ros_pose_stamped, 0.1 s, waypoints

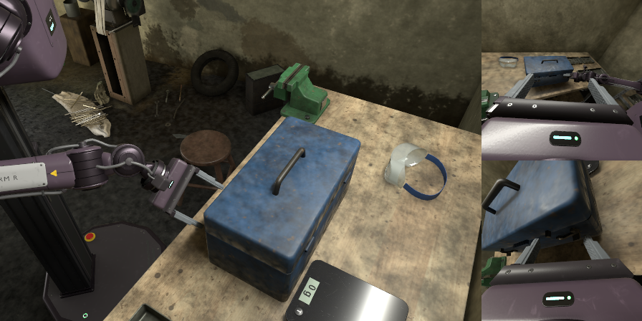R 416 -395 126, 74 -22 -63, -62 -59 -52, 88. L 402 30 501, 28 -89 -35, -92 -35 16, 110. Camera 362 -947 786, 17 71 -69, 97 -24 -1
right_pose: {position: {x: 0.4155, y: -0.3949, z: 0.1264}, orientation: {x: -0.788, y: 0.444, z: -0.417, w: 0.093}}
right_gripper: {position: 0.0878}
left_pose: {position: {x: 0.4023, y: 0.0304, z: 0.5009}, orientation: {x: 0.700, y: -0.429, z: 0.430, w: 0.376}}
left_gripper: {position: 0.1100}

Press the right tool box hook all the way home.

right_pose: {position: {x: 0.4227, y: -0.4017, z: 0.1226}, orientation: {x: -0.787, y: 0.445, z: -0.417, w: 0.095}}
right_gripper: {position: 0.0838}
left_pose: {position: {x: 0.4019, y: 0.0306, z: 0.5011}, orientation: {x: 0.700, y: -0.429, z: 0.431, w: 0.375}}
